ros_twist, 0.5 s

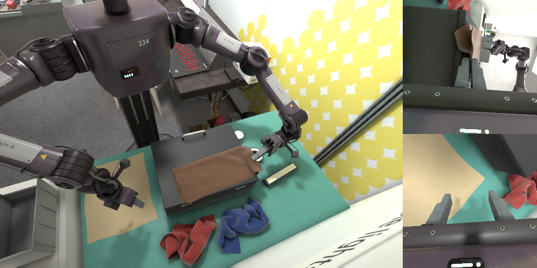R 461 -217 133, 14 24 -96, 77 58 25, 61. L 560 266 142, 2 -98 -21, -1 -21 98, 3. Base. Camera 741 -161 848, -46 36 -82, 55 83 6

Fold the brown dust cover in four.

right_twist: {linear: {x: 0.000, y: 0.000, z: 0.000}, angular: {x: 0.00, y: 0.00, z: 0.00}}
right_gripper: {position: 0.061}
left_twist: {linear: {x: -0.008, y: -0.020, z: 0.048}, angular: {x: 0.52, y: -0.18, z: 0.01}}
left_gripper: {position: 0.000}
cmd_vel: {linear: {x: 0.000, y: 0.000}, angular: {z: 0.000}}
